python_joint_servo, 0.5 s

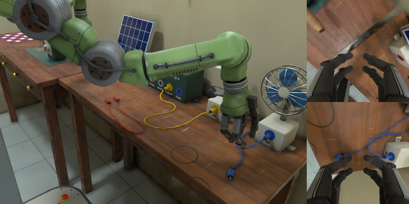R joints 43 -2 39 67 145 108 101, 442 -540 95, 19 -18 -96, 98 4 19, 27, tips 19 -21 147, 18 22 147, -18 21 146, -18 -21 147. L joints 23 -27 78 53 136 125 -106, 447 354 135, 6 2 -100, 78 -63 3, 24, tips 18 20 147, 18 -20 147, -18 -20 147, -18 20 146. Torso joints 750. Base. Camera -147 -829 522, 59 66 -47, 76 -66 2
right.servo_j([0.759, -0.030, 0.687, 1.166, 2.537, 1.885, 1.754])
right.gripper.move(0.027)
right.move_thumb(0.019, -0.021, 0.147)
right.move_index(0.018, 0.022, 0.147)
right.move_middle(-0.018, 0.021, 0.146)
right.move_ring(-0.018, -0.021, 0.147)
left.servo_j([0.407, -0.472, 1.364, 0.920, 2.381, 2.176, -1.845])
left.gripper.move(0.024)
left.move_thumb(0.018, 0.020, 0.147)
left.move_index(0.018, -0.020, 0.147)
left.move_middle(-0.018, -0.020, 0.147)
left.move_ring(-0.018, 0.020, 0.146)
torso.move(0.750)
base.move(0.000, 0.000, 0.000)

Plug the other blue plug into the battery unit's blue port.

right.servo_j([0.811, 0.046, 0.598, 1.130, 2.489, 2.004, 2.427])
right.gripper.move(0.026)
right.move_middle(-0.018, 0.022, 0.147)
left.move_ring(-0.018, 0.020, 0.147)
